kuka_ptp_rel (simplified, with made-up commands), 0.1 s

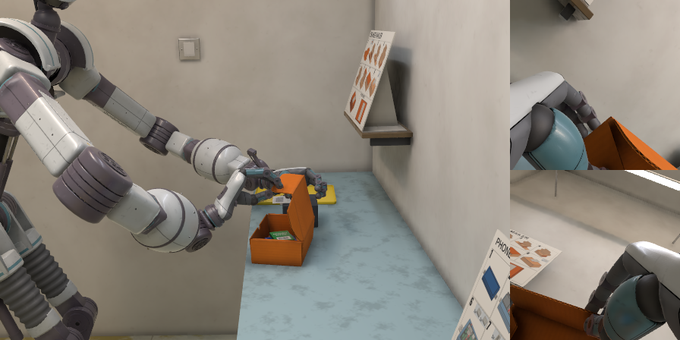R joints 75 49 -103 107 -80 -82 130, 700 -136 960, 98 19 -10, 10 2 99, 0, tips 21 48 152, 29 66 154, 5 65 153. L joints 60 36 -63 87 32 5 96, 795 -17 907, 13 -97 -20, -98 -10 -15, 54, tips 21 -20 153, 30 -94 155, 6 -94 155. Torso joints 495. Base. Camera 604 -1655 1388, 3 97 -24, 100 -4 -3

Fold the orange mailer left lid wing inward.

L: PTP_REL {A1 0.37, A2 -0.02, A3 -0.50, A4 -0.11, A5 0.06, A6 0.20, A7 0.17}
L: GRIP(48.7)
L: SET_index({index_x 0.0, index_y 1.4, index_z 0.0})
L: SET_middle({middle_x 0.0, middle_y 1.6, middle_z 0.0})
